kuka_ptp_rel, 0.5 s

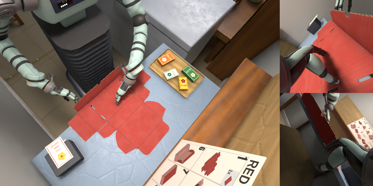R joints -28 24 -4 119 66 -29 -48, 318 -264 4, 47 5 -88, 74 51 43, 54, tips 13 6 105, 18 72 105, 3 72 105. L joints 42 15 -45 78 69 -67 -8, 465 -37 13, 2 -3 -100, -32 95 -3, 81, tips 13 10 102, 18 -89 104, 3 -90 105. Torso joints 266. Base. Camera 727 -235 903, -22 30 -93, 65 75 9

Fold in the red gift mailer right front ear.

R: PTP_REL {A1 7.77, A2 -0.33, A3 1.89, A4 -4.07, A5 0.01, A6 -4.96, A7 4.09}
R: GRIP(53.5)
L: PTP_REL {A1 0.00, A2 -0.02, A3 0.00, A4 -0.08, A5 0.02, A6 0.04, A7 -0.07}
L: GRIP(72.4)
L: SET_middle({middle_x 0.2, middle_y 0.8, middle_z 1.0})
